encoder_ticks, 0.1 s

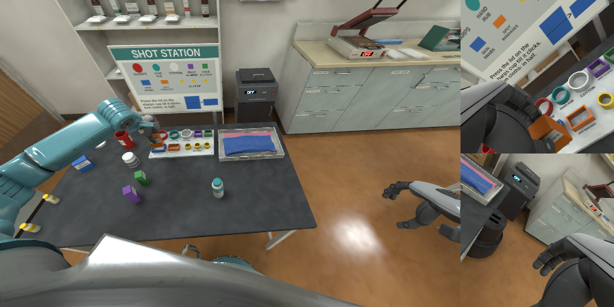R joints 12 111 -35 139 39 -36 75, 356 -376 203, 0 0 -100, 100 -1 0, 62, tips 15 8 124, 21 86 125, 4 85 125. L joints 29 61 -27 107 35 -75 55, 496 424 152, 0 0 -100, -91 -42 0, 20, tips 15 -28 124, 21 -63 125, 4 -64 125. Torso joints 358. Base. Camera 125 17 608, 61 14 -78, 22 -98 0
2188,3314,1651,3632,2497,1633,2905,62,15,8,124,21,86,125,4,85,125,2373,2747,1744,3265,2446,1199,2670,20,15,-28,124,21,-63,125,4,-64,125,358,0,0,2048

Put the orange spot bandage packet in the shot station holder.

2186,3314,1652,3629,2499,1636,2902,63,15,8,124,21,85,125,4,85,126,2375,2746,1743,3266,2445,1197,2670,6,15,-35,122,21,-58,124,4,-62,124,358,1,37,1991
